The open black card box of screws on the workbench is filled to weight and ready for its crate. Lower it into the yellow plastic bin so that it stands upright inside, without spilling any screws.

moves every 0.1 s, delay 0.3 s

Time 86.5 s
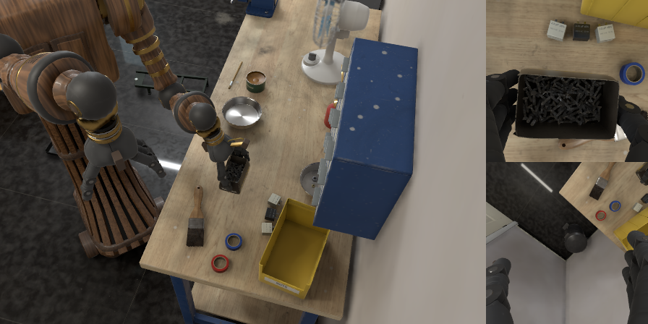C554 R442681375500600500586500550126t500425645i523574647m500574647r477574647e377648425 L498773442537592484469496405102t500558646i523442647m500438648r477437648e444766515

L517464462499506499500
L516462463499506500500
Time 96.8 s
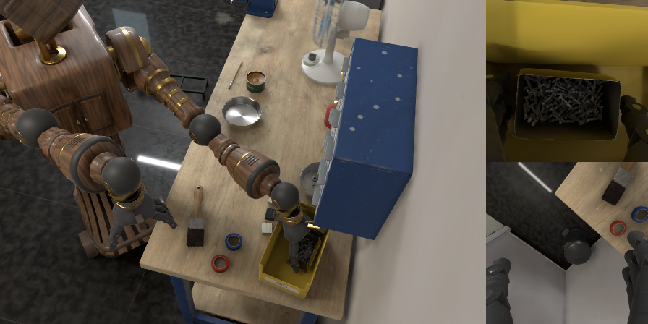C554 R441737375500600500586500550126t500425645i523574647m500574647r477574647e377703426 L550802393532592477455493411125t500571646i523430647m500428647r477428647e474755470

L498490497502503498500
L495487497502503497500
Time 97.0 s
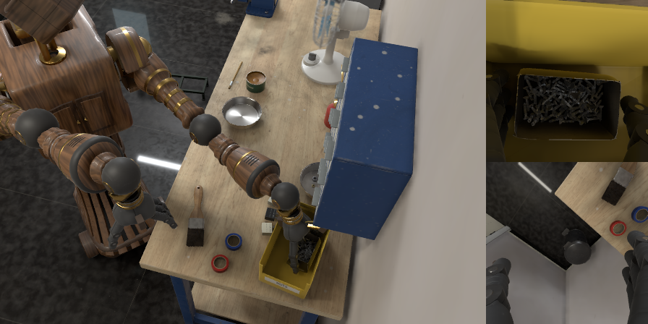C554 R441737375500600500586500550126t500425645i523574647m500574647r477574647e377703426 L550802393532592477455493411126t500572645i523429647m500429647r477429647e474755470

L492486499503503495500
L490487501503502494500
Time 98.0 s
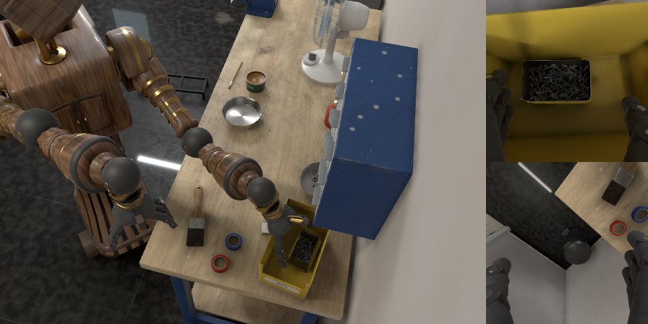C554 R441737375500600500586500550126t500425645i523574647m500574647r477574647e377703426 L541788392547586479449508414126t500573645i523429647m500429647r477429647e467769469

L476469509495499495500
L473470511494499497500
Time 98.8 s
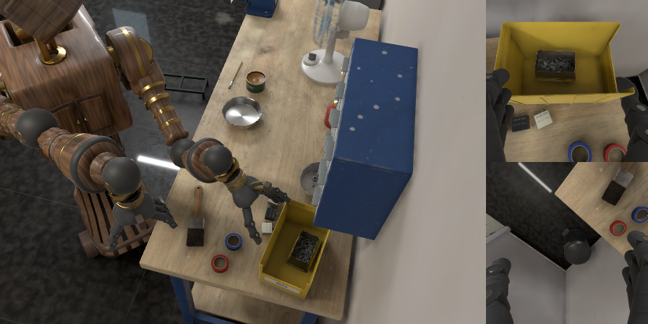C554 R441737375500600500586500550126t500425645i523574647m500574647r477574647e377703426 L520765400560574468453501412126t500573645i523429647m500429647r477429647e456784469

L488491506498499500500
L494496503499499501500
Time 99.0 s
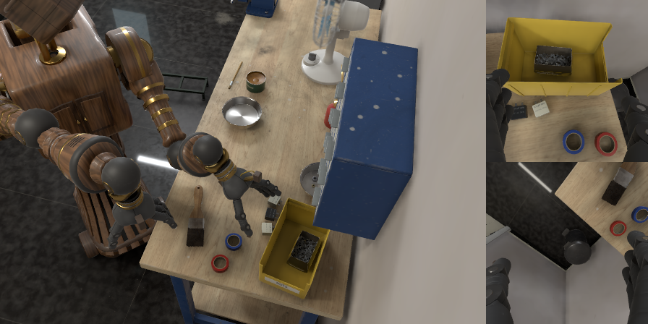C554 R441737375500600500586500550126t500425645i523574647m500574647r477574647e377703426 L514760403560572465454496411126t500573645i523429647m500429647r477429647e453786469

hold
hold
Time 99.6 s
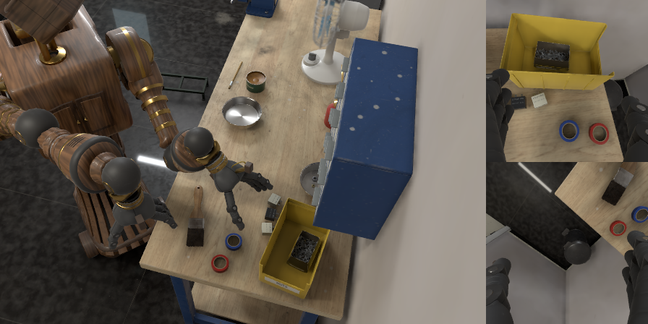C554 R441737375500600500586500550126t500425645i523574647m500574647r477574647e377703426 L509757405560571464455492411126t500573645i523429647m500429647r477429647e450787468

L501500499
hold
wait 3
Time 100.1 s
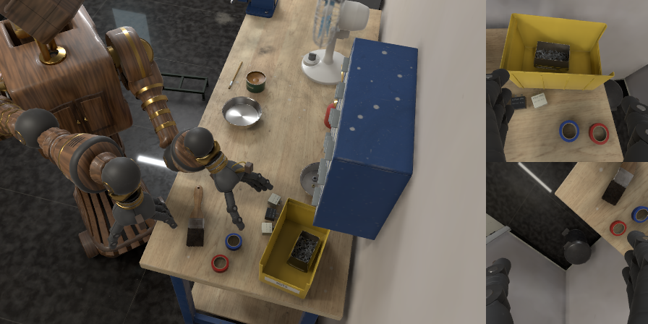C554 R441737375500600500586500550126t500425645i523574647m500574647r477574647e377703426 L509758405560571464455492411126t500573645i523429647m500429647r477429647e450787468

hold
hold
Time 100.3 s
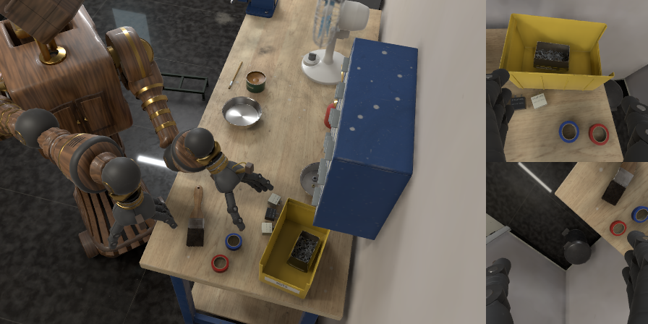C554 R441737375500600500586500550126t500425645i523574647m500574647r477574647e377703426 L510758405560571464455492411126t500573645i523429647m500429647r477429647e450787468

hold
hold
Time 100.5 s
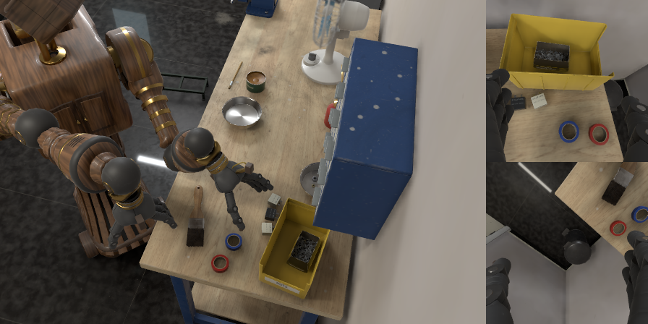C554 R441737375500600500586500550126t500425645i523574647m500574647r477574647e377703426 L510758405560571464455492411126t500573645i523429647m500429647r477429647e450787468

hold
hold
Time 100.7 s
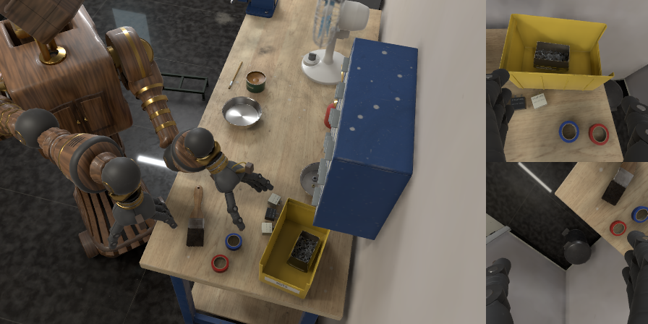C554 R441737375500600500586500550126t500425645i523574647m500574647r477574647e377703426 L510758405560571464455492411126t500573645i523429647m500429647r477429647e450787468

hold
hold
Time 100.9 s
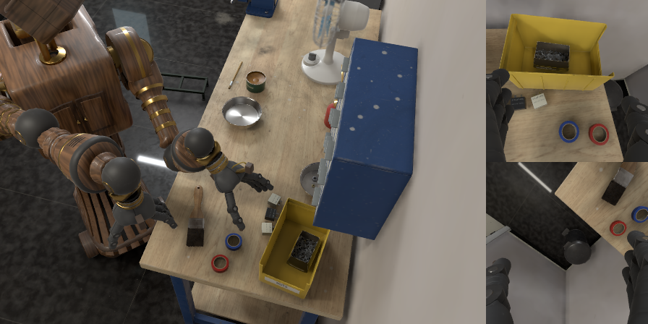C554 R441737375500600500586500550126t500425645i523574647m500574647r477574647e377703426 L510758405560571464455492411126t500573645i523429647m500429647r477429647e450787468

done
